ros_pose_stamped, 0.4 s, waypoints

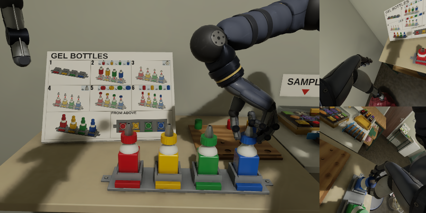R 379 -190 124, 0 0 -100, -85 -52 0, 29, tips 14 23 124, 24 67 126, 7 68 125, -10 40 63, -21 39 57. L 523 227 323, 0 0 -100, -100 0 0, 96, tips 15 12 123, 21 -106 124, 4 -106 125, -13 -107 122, -28 -104 102. Base. Camera 201 323 351, 62 -72 -31, -75 -66 2
right_pose: {position: {x: 0.3789, y: -0.1898, z: 0.1243}, orientation: {x: 0.873, y: -0.489, z: 0.001, w: 0.001}}
right_gripper: {position: 0.0292}
right_thumb: {thumb_x: 0.0136, thumb_y: 0.0229, thumb_z: 0.1243}
right_index: {index_x: 0.0242, index_y: 0.0666, index_z: 0.1256}
right_middle: {middle_x: 0.0067, middle_y: 0.0676, middle_z: 0.1254}
right_ring: {ring_x: -0.0096, ring_y: 0.0404, ring_z: 0.0633}
right_little: {little_x: -0.0207, little_y: 0.0389, little_z: 0.0571}
left_pose: {position: {x: 0.5228, y: 0.2272, z: 0.3228}, orientation: {x: 0.707, y: -0.707, z: 0.000, w: 0.000}}
left_gripper: {position: 0.0960}
left_thumb: {thumb_x: 0.0151, thumb_y: 0.0120, thumb_z: 0.1231}
left_index: {index_x: 0.0211, index_y: -0.1057, index_z: 0.1242}
left_middle: {middle_x: 0.0040, middle_y: -0.1062, middle_z: 0.1253}
left_ring: {ring_x: -0.0125, ring_y: -0.1069, ring_z: 0.1215}
left_little: {little_x: -0.0281, little_y: -0.1044, little_z: 0.1022}
base: {forward: 0.0000, left: 0.0000, turn_left: 0.000}

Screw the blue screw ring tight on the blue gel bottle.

right_pose: {position: {x: 0.3790, y: -0.1896, z: 0.1235}, orientation: {x: 0.627, y: -0.779, z: 0.000, w: 0.002}}
right_gripper: {position: 0.0144}
right_thumb: {thumb_x: 0.0167, thumb_y: 0.0371, thumb_z: 0.1212}
right_index: {index_x: 0.0224, index_y: 0.0576, index_z: 0.1236}
right_middle: {middle_x: 0.0056, middle_y: 0.0606, middle_z: 0.1234}
right_ring: {ring_x: -0.0096, ring_y: 0.0403, ring_z: 0.0586}
right_little: {little_x: -0.0205, little_y: 0.0390, little_z: 0.0537}
left_pose: {position: {x: 0.5230, y: 0.2266, z: 0.3230}, orientation: {x: 0.707, y: -0.707, z: 0.000, w: 0.000}}
